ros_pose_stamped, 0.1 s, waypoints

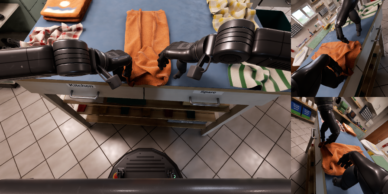R 423 -85 907, 7 8 -99, 66 74 10, 42, tips 15 18 124, 21 76 125, 4 76 125, -12 76 122, -28 78 110. L 419 71 883, 8 -7 -99, -78 61 -11, 1, tips 15 -35 124, 21 -51 126, 5 -52 125, -13 -46 122, -28 -49 109. Base. Head 0 56. Camera 111 0 1297, 47 0 -88, 0 -100 0
right_pose: {position: {x: 0.4233, y: -0.0846, z: 0.9075}, orientation: {x: 0.357, y: 0.933, z: 0.049, w: 0.019}}
right_gripper: {position: 0.0425}
right_thumb: {thumb_x: 0.0153, thumb_y: 0.0181, thumb_z: 0.1240}
right_index: {index_x: 0.0213, index_y: 0.0755, index_z: 0.1253}
right_middle: {middle_x: 0.0037, middle_y: 0.0757, middle_z: 0.1252}
right_ring: {ring_x: -0.0125, ring_y: 0.0762, ring_z: 0.1219}
right_little: {little_x: -0.0277, little_y: 0.0780, little_z: 0.1096}
left_pose: {position: {x: 0.4186, y: 0.0711, z: 0.8828}, orientation: {x: -0.437, y: 0.898, z: -0.048, w: 0.022}}
left_gripper: {position: 0.0009}
left_thumb: {thumb_x: 0.0153, thumb_y: -0.0352, thumb_z: 0.1236}
left_index: {index_x: 0.0212, index_y: -0.0505, index_z: 0.1255}
left_middle: {middle_x: 0.0046, middle_y: -0.0518, middle_z: 0.1252}
left_ring: {ring_x: -0.0129, ring_y: -0.0465, ring_z: 0.1219}
left_little: {little_x: -0.0279, little_y: -0.0490, little_z: 0.1094}
base: {forward: 0.0000, left: 0.0000, turn_left: 0.000}
head: {pan: -0.002, tilt: 0.979}

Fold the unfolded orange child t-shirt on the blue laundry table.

right_pose: {position: {x: 0.4214, y: -0.0826, z: 0.8834}, orientation: {x: 0.355, y: 0.934, z: 0.049, w: 0.018}}
right_gripper: {position: 0.0419}
right_thumb: {thumb_x: 0.0154, thumb_y: 0.0179, thumb_z: 0.1240}
right_index: {index_x: 0.0213, index_y: 0.0753, index_z: 0.1253}
right_middle: {middle_x: 0.0037, middle_y: 0.0754, middle_z: 0.1252}
right_ring: {ring_x: -0.0124, ring_y: 0.0760, ring_z: 0.1219}
right_little: {little_x: -0.0276, little_y: 0.0779, little_z: 0.1096}
left_pose: {position: {x: 0.4186, y: 0.0711, z: 0.8829}, orientation: {x: -0.433, y: 0.900, z: -0.048, w: 0.022}}
left_gripper: {position: 0.0000}
left_thumb: {thumb_x: 0.0163, thumb_y: -0.0453, thumb_z: 0.1205}
left_index: {index_x: 0.0203, index_y: -0.0428, index_z: 0.1225}
left_middle: {middle_x: 0.0038, middle_y: -0.0500, middle_z: 0.1240}
left_ring: {ring_x: -0.0129, ring_y: -0.0464, ring_z: 0.1219}
left_little: {little_x: -0.0278, little_y: -0.0490, little_z: 0.1094}
base: {forward: 0.0006, left: 0.0002, turn_left: 0.000}
head: {pan: 0.014, tilt: 0.963}
